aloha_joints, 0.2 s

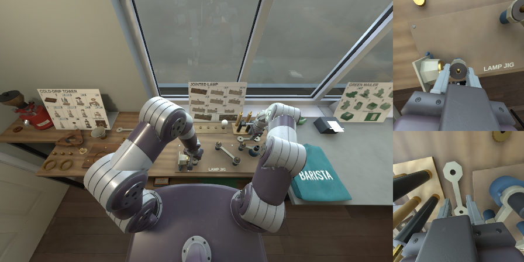R joints 23 50 31 61 3 33 63, 519 -381 56, 9 0 -100, -100 -2 -9, 36. L joints -35 14 46 105 -33 6 47, 342 9 107, 17 -5 -98, -35 -94 -1, 39. Torso joints 785. Base. Head 0 54. Camera 15 -2 821, 58 0 -81, 0 -100 0
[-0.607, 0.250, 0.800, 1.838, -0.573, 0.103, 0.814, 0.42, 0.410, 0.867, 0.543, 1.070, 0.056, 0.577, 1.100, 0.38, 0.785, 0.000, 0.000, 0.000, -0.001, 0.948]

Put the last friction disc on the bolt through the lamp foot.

[-0.612, 0.225, 0.892, 1.780, -0.608, 0.096, 0.856, 0.00, 0.409, 0.869, 0.543, 1.069, 0.056, 0.577, 1.100, 0.38, 0.785, 0.000, 0.000, 0.000, -0.001, 0.947]
